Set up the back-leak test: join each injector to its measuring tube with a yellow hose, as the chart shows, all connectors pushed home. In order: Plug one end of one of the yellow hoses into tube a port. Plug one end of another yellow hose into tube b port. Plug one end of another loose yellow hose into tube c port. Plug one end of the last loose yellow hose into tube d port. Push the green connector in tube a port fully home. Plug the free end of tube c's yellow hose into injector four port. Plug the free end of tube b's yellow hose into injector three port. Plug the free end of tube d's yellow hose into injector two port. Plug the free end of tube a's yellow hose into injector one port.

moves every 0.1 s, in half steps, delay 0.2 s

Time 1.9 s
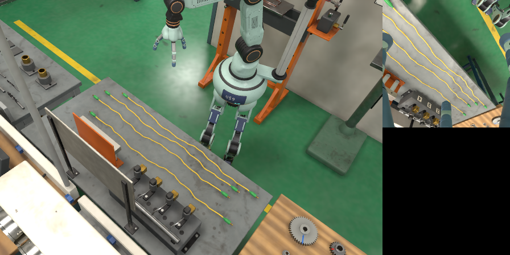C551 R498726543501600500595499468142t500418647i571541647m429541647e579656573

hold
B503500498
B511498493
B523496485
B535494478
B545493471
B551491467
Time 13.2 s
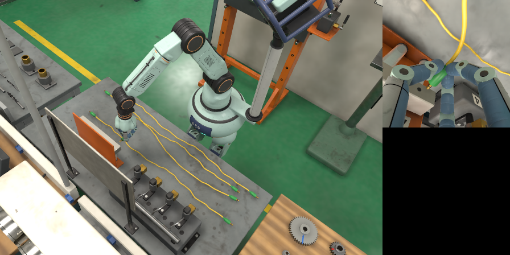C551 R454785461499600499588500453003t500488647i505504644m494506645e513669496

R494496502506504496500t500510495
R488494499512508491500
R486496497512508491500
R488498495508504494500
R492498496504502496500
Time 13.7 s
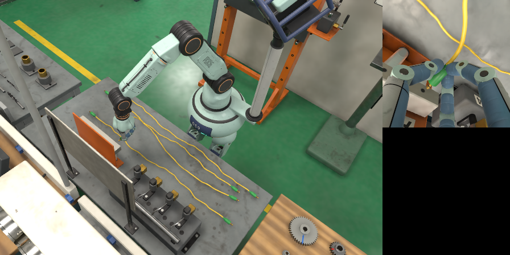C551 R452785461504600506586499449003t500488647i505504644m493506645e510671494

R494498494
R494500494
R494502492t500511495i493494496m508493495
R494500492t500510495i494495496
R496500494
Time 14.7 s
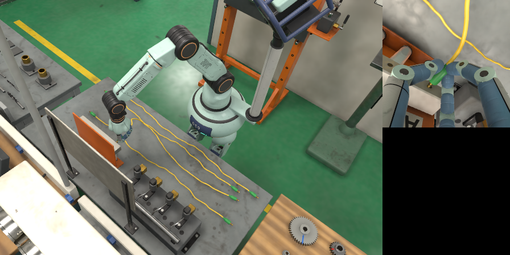C551 R449784459506600508585499448003t500488647i505505645m494506645e507674492

R500500502t500510495i493494495
R504500506
R508500508
R508500510
R506500508
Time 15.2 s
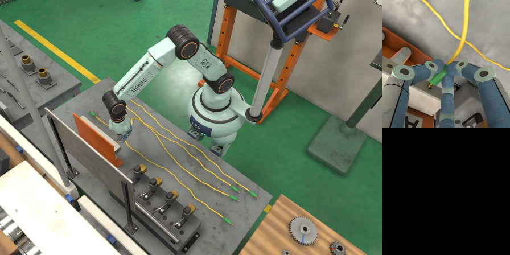C551 R450784460506600508585499448003t500488647i505505645m494506645e508673493

R506500506
hold
hold
hold
R500498500494500504500
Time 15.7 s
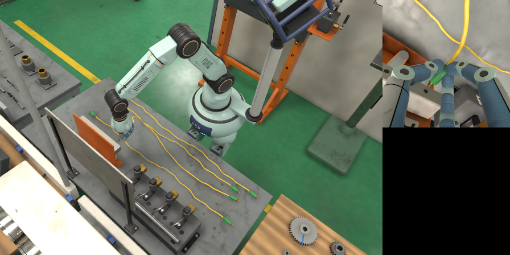C551 R451784461506600508585499448003t500488647i505504644m494506645e509672493

R498498498490500508500
R498498498492500508500t500512494i492494494m509492493
R498500496494500506500t500510495i493495496m508493495
R496500494
R492500492t500511495
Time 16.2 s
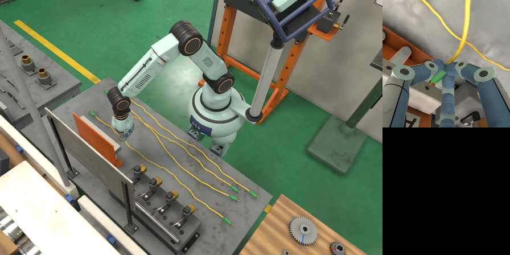C551 R451784460501600501586500448002t500488647i503504643m495508645e511670495

R492500490
R492500490i494495496m508489494
hold
hold
hold
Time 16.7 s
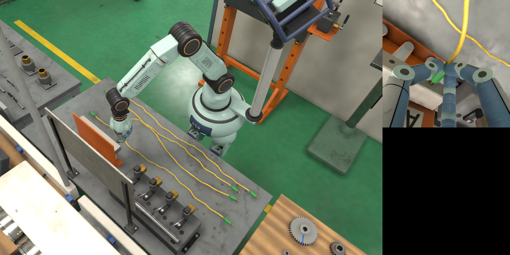C551 R449784458501600501586500448002t500487647i503503644m496509645e510671494

R494500494t500513493i493494494m507490494
R491500488t500515492i490493492m509489492
R487500483t500517491i487491490m512487490
R485498481t500519490i485490488m514486488
R483498479t500521488i482488486m515484486
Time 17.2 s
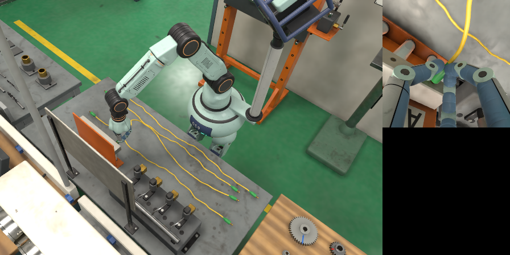C551 R448784457501600502586500448001t500489647i504504644m498508644e509673493

R483498477
hold
R489498485
R496498494
R502498500
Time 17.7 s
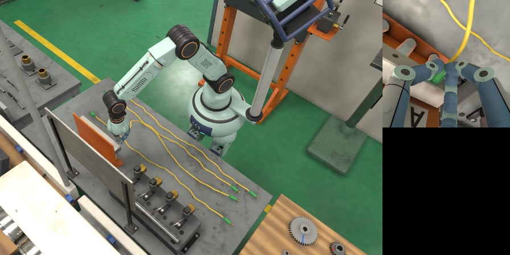C551 R447784456502600502585500448003t500488647i505504644m500510644e508674492

R504498504
R504498504
R504498504
hold
hold
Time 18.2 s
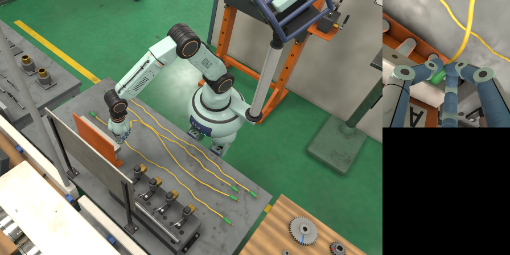C551 R448784456500600501586500448004t500487648i504504644m498511645e509672493

Rt500520488i485489488m515487487
R504498504t500508494i497496496m503494495
R508498510t500494498i512505502m488503501
R511494515t500497499i511504503m489500503
R517486521t500486500i524511505m483505503
R523480531t500489501i530511506m487504502
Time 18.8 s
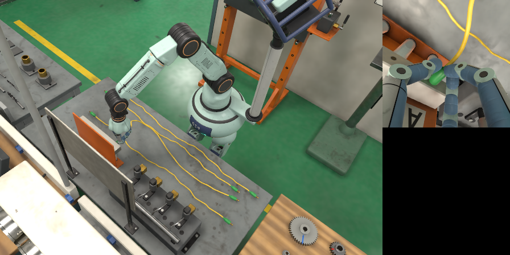C551 R449784457500600501586500448010t500483646i501506641m490512646e510672494

R520476543t500492500i535512506m489501501
R513474559502502498500i541512507
R500478586502512496500i547511508m497498500
R486482613502522498500i546509507m499496499
R465500610500538500500i502499501
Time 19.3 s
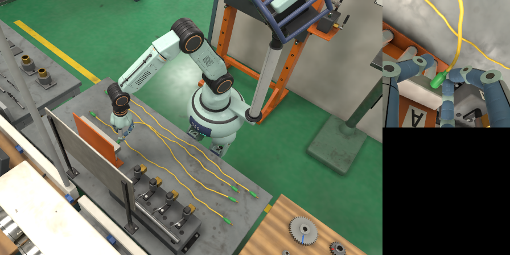C551 R450780469501600501584500445042t500473646i528516646m477515647e513667500

R455514602500550500500i485495500
R455518598502556500500i482494500
R459516594502558500500m500501500
R462516590502558500500
R462518584500558502500
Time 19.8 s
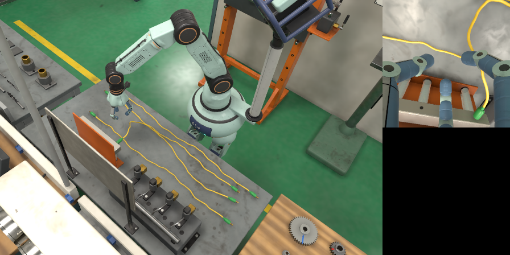C551 R439782497501600500551499414040t500473646i525514647m476513646e507668509

R462518580500558502500
R462516582502558502500
R462518584502558500500
R460518586500558500500
R458522588500556502500
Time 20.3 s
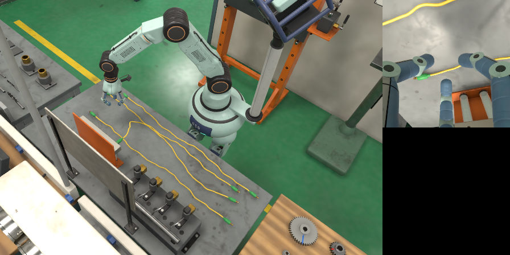C551 R429787520501600500498500400039t500473646i524513647m476514646e498673518

R457526594502556502500
R457532596502550502500
R457536592500542502500
R466536574500526502500
R475536555502510500500
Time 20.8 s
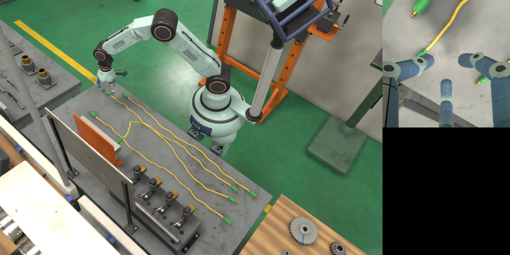C551 R417795545500600499451500413039t500473646i524513647m476514646e487682530

R484530531
R491522516
R498510506
R500504502500500502500
hold
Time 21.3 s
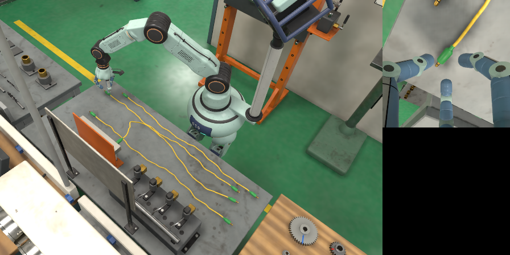C551 R413802553501600500447500415039t500473646i524513647m476514646e482689535

hold
R498508496
R496518492
R494528490500502500500
R494532492
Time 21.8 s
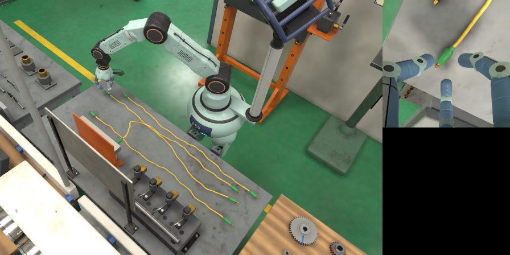C551 R413804552500600500447500415039t500473646i524513647m476514646e481690535

R498532496
R500526500
R500520500
R500512500
hold
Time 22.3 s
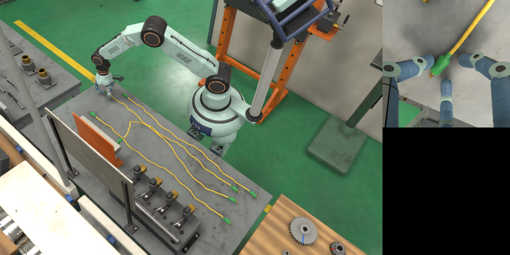C551 R412812552500600500446500416039t500473646i524513647m476514646e478694535

hold
hold
R498502502
Rt500506500i495497500m505497500
Rt500512500i489494500m510494500
Rt500512500m510494500
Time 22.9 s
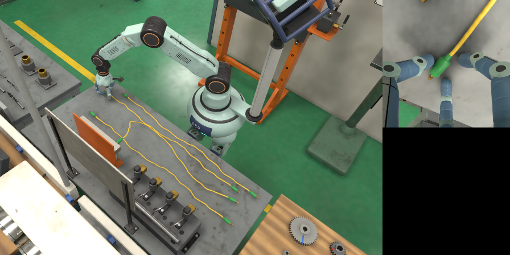C551 R412812552500600500446500416037t500474646i523513647m477513647e478694535

Rt500511500i489494500m511494500
Rt500504499i495498498m505497498
Rt500510496i488493494m512493494
Rt500516492i481489489m518489489
Rt500517492i482488489
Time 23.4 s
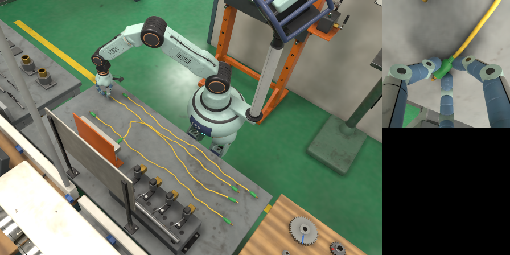C551 R412811552500600500446500416016t500484647i514509647m488509646e478694535

Ri484488490
hold
hold
hold
hold
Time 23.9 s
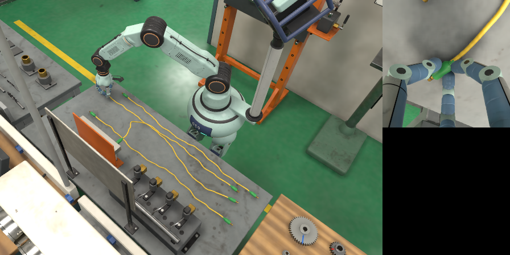C551 R412812552500600500446500416011t500484647i511509646m493508645e478694535

R500496500
R500486500500498500500
R500476500500490500500t500514494i487490493m509491494
R502468498500482500500t500512495i490491494m507492496
R504466496500474500500
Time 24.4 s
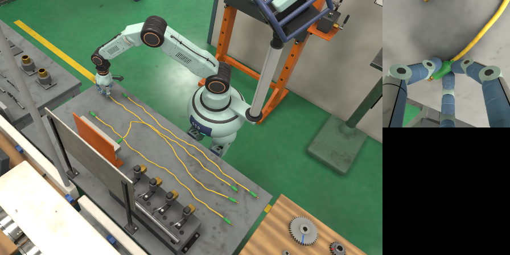C551 R412808552500600500451500413012t500484647i511509646m492508645e479693534

R506466496500466500500m507492495
R506470494500464500500
R506474494500470500500
R506480494500478498500
R506484496500486498500
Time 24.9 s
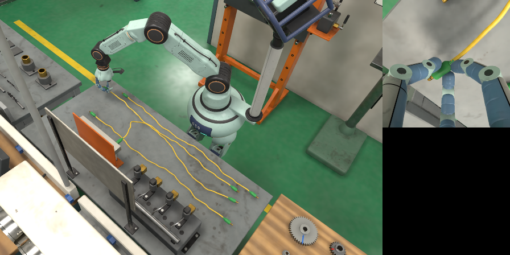C551 R414800550499600500475500403012t500484648i511509646m492508645e483687533

hold
hold
hold
hold
R509496480500492500500
R518490459500482500500
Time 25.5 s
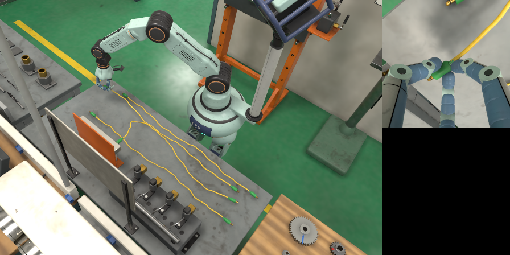C551 R414798550500600500481500402012t500484648i511509646m492508645e484686533

R527484439500466500500
R534482424500452500500
R536482422500446500500
R534482424500442500500
R531482429500442500500
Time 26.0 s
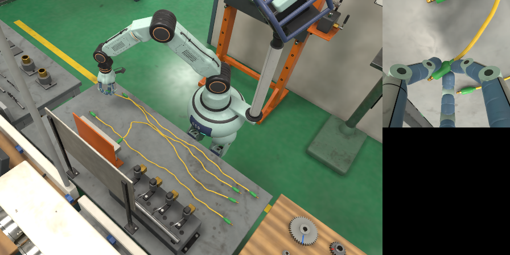C551 R421795535500600500511500401012t500484648i511509646m492508645e491679524

R531484431500442500500
R531484433500442500500
R531484431500440498500
R532484427500442498500t500513494i489491493m508492494
R532484423500442500500i490491494m507492495
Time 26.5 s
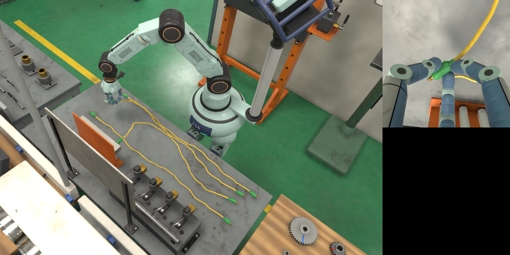C551 R430790516499600500562501421012t500484648i511509646m492508645e499673515

R534482412500442500500
R535480400498448500500t500514494i488490493m509491494
R529484391498466498500t500513494i489491493m508492495
R519488395
R508496408500498500500t500514493i487490492m509491493
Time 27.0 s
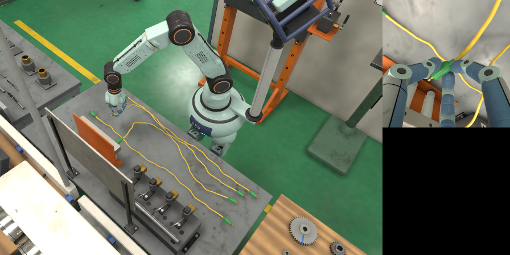C551 R439785492499600500593501462011t500484648i510509646m492508645e506669506

R500500428t500516492i486489491m511490492
R494500452498500500500i485489490m512489492
R493502470t500512494i490492493m507492495
R497502486i490492494
hold
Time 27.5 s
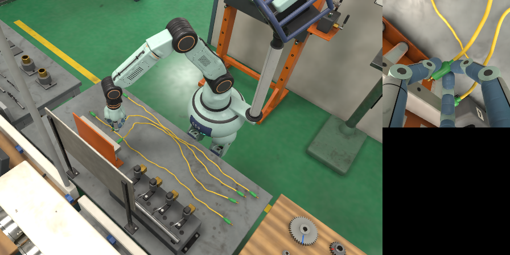C551 R440784471500600500594500465011t500484647i510509646m492508645e506672499

hold
hold
R494500496
R490500492498500500500
R491502490
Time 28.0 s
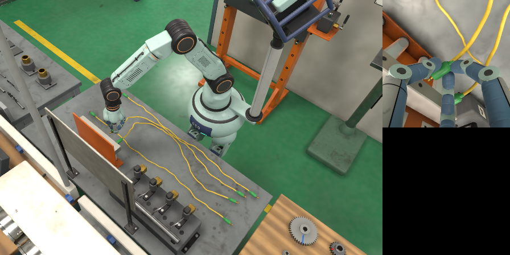C551 R439785471500600500594500465012t500484647i510509646m492508645e505672499

R492502490
R493500488
R491500490500500502500
R491500490
R492500492
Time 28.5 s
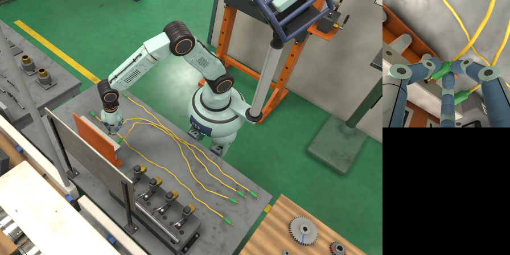C551 R437785467499600499594500465012t500484647i510509646m492508645e504674498

R496500494
Rt500513494i489491493m508491495
R498500498t500514494i487490492m509491494
Rt500516493i486489491m511490493
R498500498t500518491i482487488m514488490
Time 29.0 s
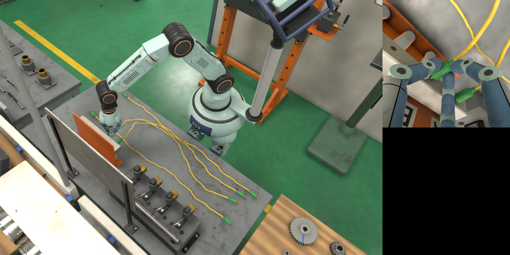C551 R436785466499600499594501465012t500484647i510509646m492508645e503675497

R494500492t500522488i479485484m518485486
R489500485i478484484
R487500483
R485498481m518485486
R483498481
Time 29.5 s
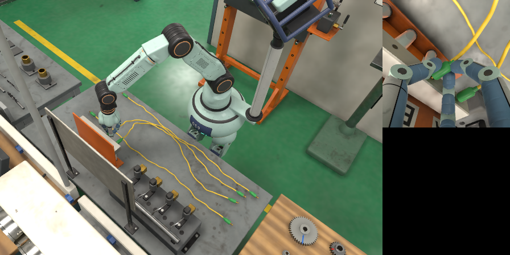C551 R435785465499600499594500465010t500485647i510509646m494509645e502676496

R485500481
hold
R489500485
R494500492
R498500498
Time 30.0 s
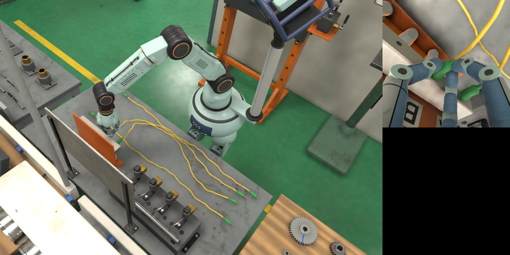C551 R434785464500600500594500465011t500485647i512509647m498510643e501677495

R502500500
R502500502
hold
hold
Rt500522488
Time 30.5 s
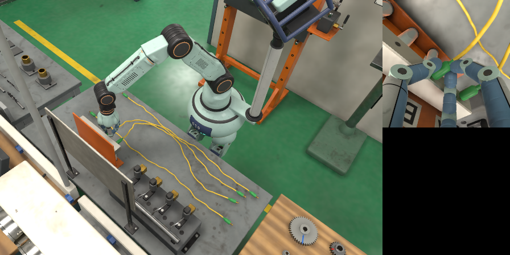C551 R434785465499600499594501465009t500485647i510508646m497509644e502676496

R502500500t500515491i486489489m508489492
R502500502t500501497i500498497m494497500
Rt500492499i511504501m485505503
Rt500491499i513505501m483506503
Rt500491500i515506502m481506503
Rt500496500i514504502m481506503
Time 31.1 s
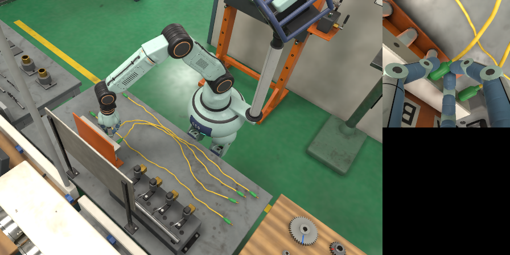C551 R435785465499600499594501465023t500476646i515511645m491512644e502676497

Ri511503502m481505504
Rt500501500i508501502m480504504
R502502498m480504504
R506500504t500499500i505501501m477504504
R511494513i503500500m478503503
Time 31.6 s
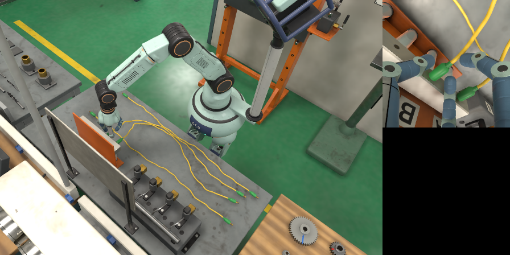C551 R435784466499600498594501465037t500474646i527515647m484516645e503675497

R517486521i498499499m481500502
R513482531i495499499m489498501
R502482540500504500500m506497500
R485488553500522498500m514497499
R471498563500542498500i498499500m514498499
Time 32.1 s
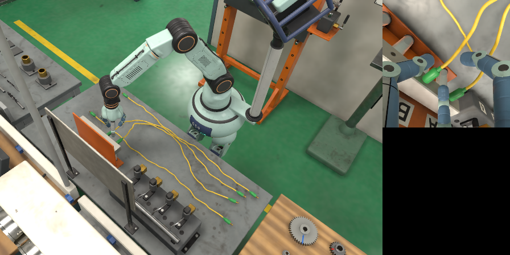C551 R438780474499600498593501462047t500473646i525514647m465516648e507671501

R461508560500554498500m509498499
R462512550502556500500
R462514542502558500500
R464514538500558500500
R464516534500558500500
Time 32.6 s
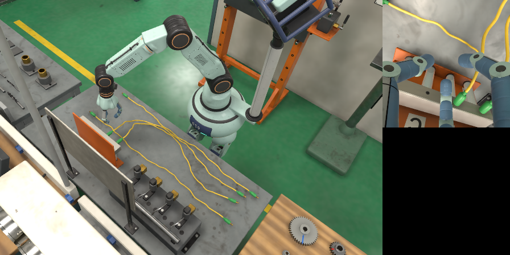C551 R428783489499600499562500422039t500473646i523513647m476514647e501673506

R464516534500558500500
R464516532500556500500
R464518532500556500500
R466518532500556500500
R464518532500558500500
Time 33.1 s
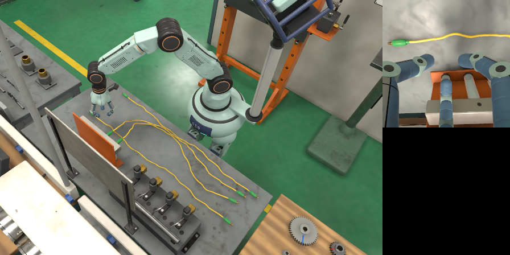C551 R419787497500600500518500402038t500473646i523513647m476514647e493679509

R462522532500558500500
R462524534500556500500
R460528536500554502500
R458532538500552502500
R460536536500540500500
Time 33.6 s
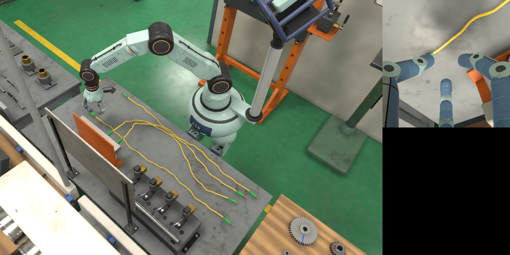C551 R407794507500600500460500408038t500473646i523513647m476513647e484687513

R466538532500524500500
R477532521500512502500
R487522511
R494510506
hold
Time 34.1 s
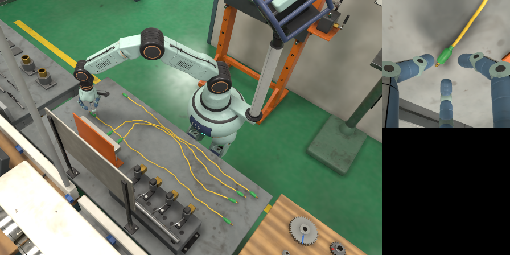C551 R401802514500600500445500417038t500473646i523513647m476513647e477697516

hold
hold
R498508494500498500500
R496518492
R496528492500498500500
R496532494500498500500
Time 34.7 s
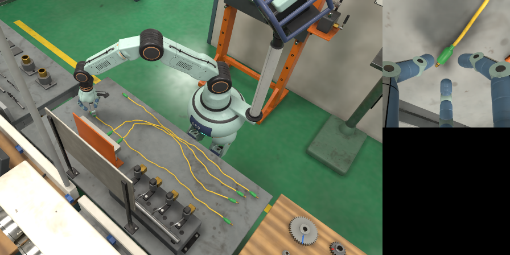C551 R400805513500600500446500416038t500473646i523513647m476513647e476698516

R498530496500498500500
R498528498
R498518500
R500512500
hold
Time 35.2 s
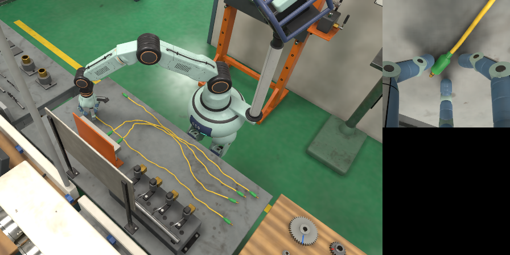C551 R400811512500600500447500415038t500473646i523513647m476513647e474703515

hold
hold
Rt500511500i490494500m511494500
hold
Rt500512500i489494500m512494500
Rt500501499i498499499m503498498
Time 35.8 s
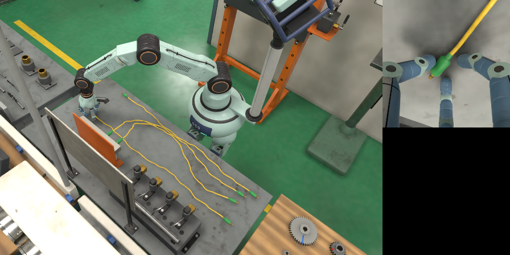C551 R400812512500600500447500415024t500481647i517510647m483510647e474703515

Rt500505497i493496496m506496496
Rt500510494i487492492m511493492
Rt500513493i486490491m512492492
Ri486490492m512492493
Rt500508497i493493496m505495497
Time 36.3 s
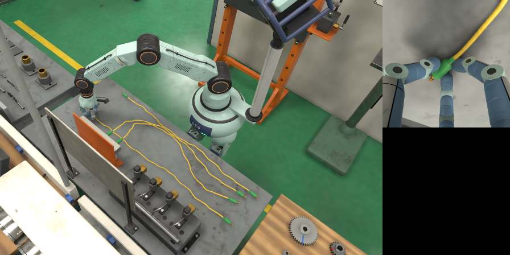C551 R400812512500600500447500415013t500483646i512509645m491507644e474703515

hold
hold
hold
R500498502
R500490500
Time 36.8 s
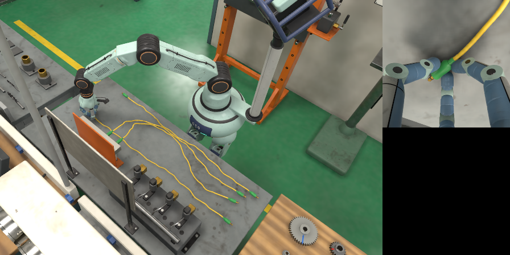C551 R400812512500600500447500415014t500482646i512509645m491507644e474703515

R500480500500496500500
R502470498500486500500
R502466498500476500500
R504466496500468500500
R506470496500466498500
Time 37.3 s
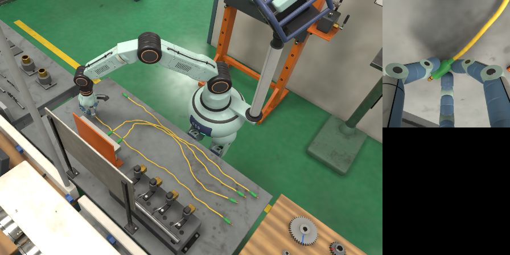C551 R400805512500600500458500409014t500482646i512509645m491507644e475700515

R506470494500466500500
R506476494500474500500
R506480494500482500500
R504488496500490500500
R502496498
